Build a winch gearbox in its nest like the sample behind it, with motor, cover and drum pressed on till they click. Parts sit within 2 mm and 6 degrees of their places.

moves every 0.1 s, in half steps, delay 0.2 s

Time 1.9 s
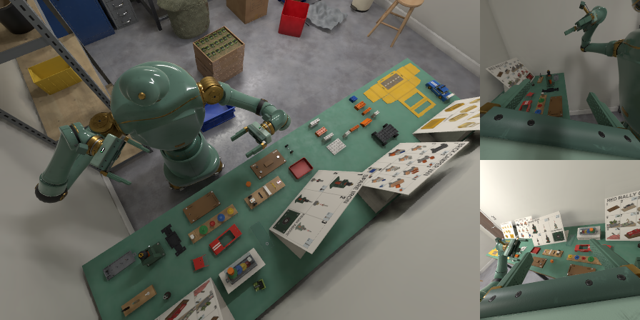C568 R421670311588530462456518412110e328701300 L503703346418507444449535579110e536747430

hold
R499496502 L499496502
R499488504e496488505 L499488502e502484507
R499476504e490476511 L499476504e503468511
R496466505498500499500e489468515 L499466504498500499500e500456513
R496458505e489462515 L497460503e500450513
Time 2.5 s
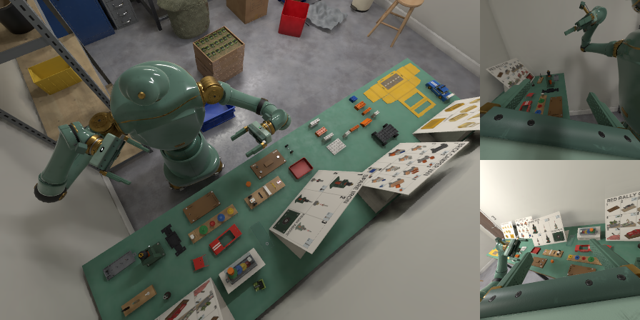C568 R421668311588530462456518412110e328698301 L504700346418507444449535579110e537744431

R499452502e492456516 L499452502e503444509
R499446502e495452515 L499446502e504442508
R499448502e496454513 L499448502e502444507
R499454502e493458515 L499454502e500448506
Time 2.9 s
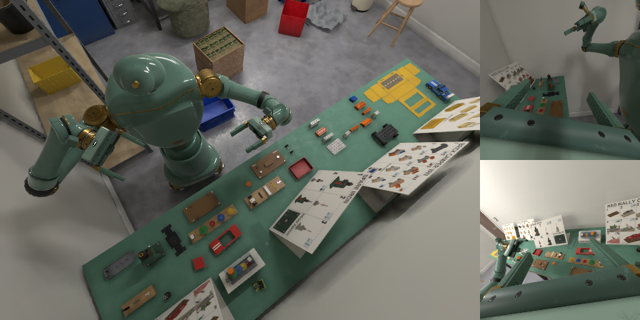C568 R421658312588529462456517412110e326688304 L503690347418507444449535579110e537732433

R499458502e493462515 L500458500e498452506
R499456502e494462513 L500456500e498450506
R499456502e494460513 L499456502e498450506
R499458502e494462513 L499458502e497452508
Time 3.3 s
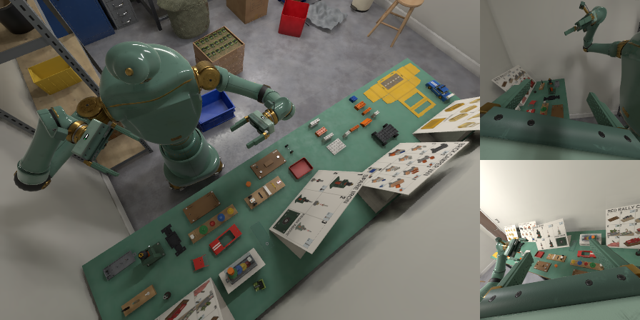C568 R421649312588529462456517412110e325682307 L503682347418507444449535579110e537724433

R500458500e494460513 L500458500e498452506
R500458500e494462513 L500458500e498452506
R498460499e494462513 L500460500e496454505
R498458499e494462511 L500458500e496452505
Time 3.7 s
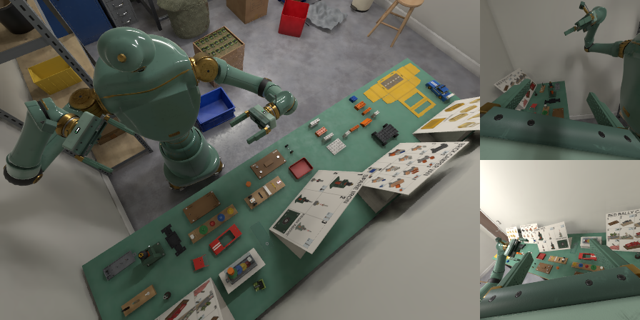C568 R421639312588529462456517412110e324671310 L503672347418507444449535579110e537711435

R500456500e496458511 L500456500e498450506
R500456500e497458509 L500456500e498450506
R500458500e497460509 L500458500e496452505
R500456500e497458509 L500456500e497452503
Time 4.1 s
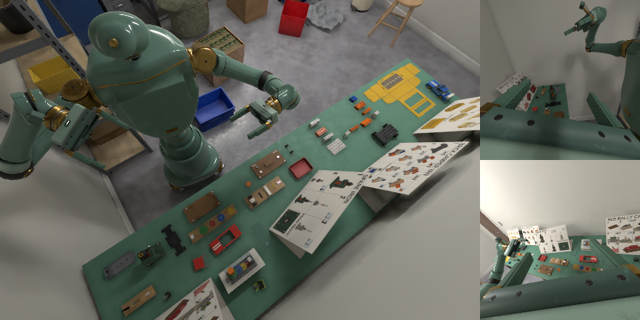C568 R421631312588529462456517412110e323664312 L503664347418507444449535579110e536703435

R499456502e497456509 L500456500e499450504
R500458500e497458509 L500458500e499452504
R500458500e497458509 L500458500e499452504
R500458500e497460508 L500458500e499452504
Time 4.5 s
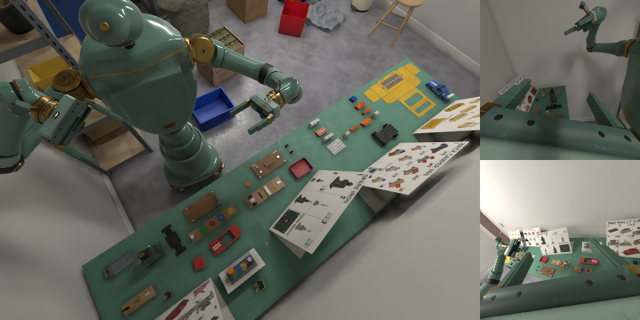C568 R421621312588529462456517412110e323653314 L503654347418507444449535579110e536690436

R500460500e497460508 L500460500e498452506
R500466500e495464509 L500468500e497456508
R500476500e493472508 L500476500e497464508
R501486498502500501500e496484505 L502486501e498478506
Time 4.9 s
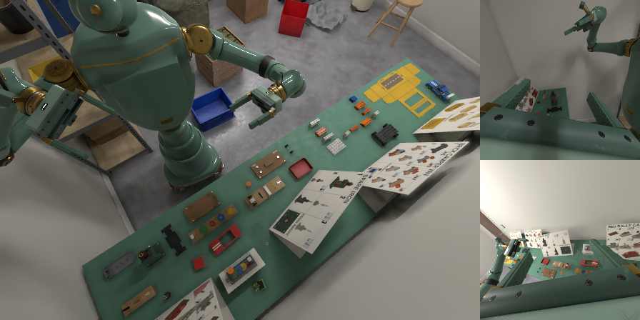C568 R421613312588529462456517412110e322645316 L503646346418507444449535579110e535680437

L500494500502500501500
hold
L500498500
hold
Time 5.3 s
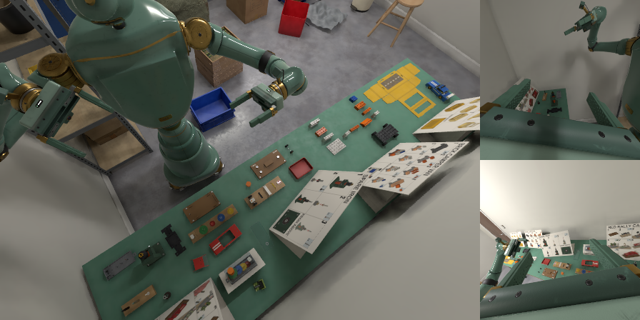C568 R421612311587530462456518412110e321643316 L503644346418507444449534579110e535677438

hold
hold
R501502503500498500500
R504506506501494498500
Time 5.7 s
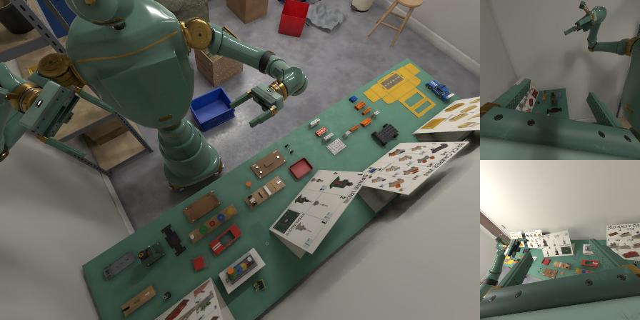C568 R421611311587530462456518412110e321643316 L504644346418507444449535579110e535677438

R508510509501490498500
R510514514503486499500
R513518517505482497500
R516520522506478494500e497528503
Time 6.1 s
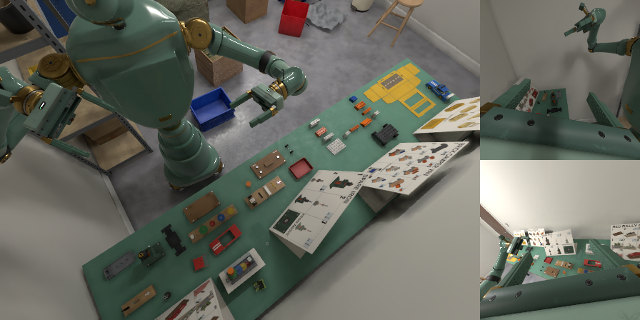C568 R423614313590530468462519410110e322646316 L504644346418507444449535579110e535677438

R517522525507474492500e494536504
R516522528508470488500e498544506
R516518528510470482500e497550508
R512514527514470477500e494554513
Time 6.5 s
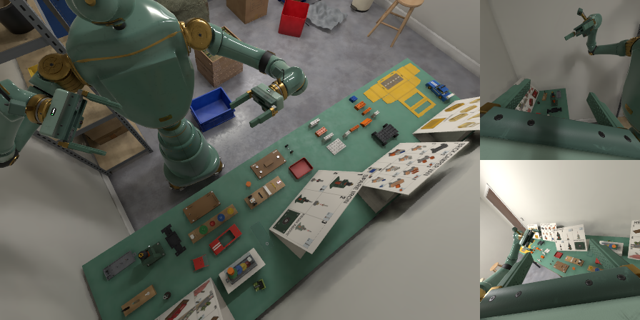C568 R427619318596525487480525405110e321653317 L504644346418507444449535579110e535677438

R506510525517472474500e492558516
R500504519519476468500e489560522
R495498509523480463500e489564526
R485494493526488458500e485566533
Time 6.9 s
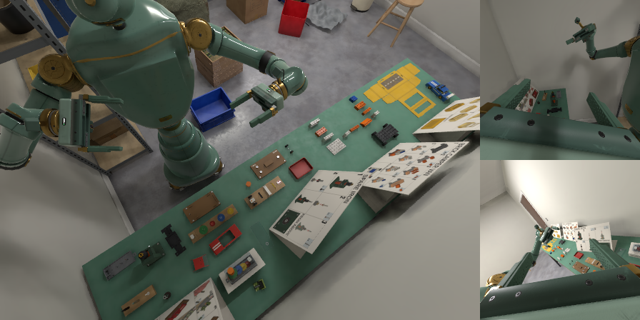C568 R428621323599510506502536407110e320662319 L504644346418507444449535579110e535677438

R478492476532496456500e483566539
R468496456535506452500e480566546
R459506432538518454500e476564553
R451522412544528458500e474560559
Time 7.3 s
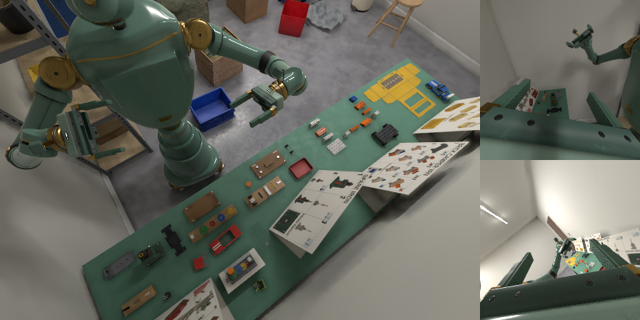C568 R424620318596472509523552418110e316679328 L504644346418507444449535579110e535677438

R442544395546538463500e472554565
R430572380550548470500
R419604374554556482500e465540575
R407634381557560494500e462530578
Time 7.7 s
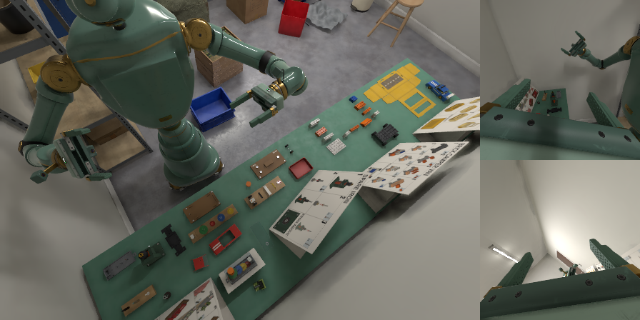C568 R411630297582451472519571433110e310691342 L504644346418507444449535579110e535677438

R397668392561564506500e460522582
R387694416565564515500e462514582
R377712447565562528500e462506582
R362726478566558541500e463498580
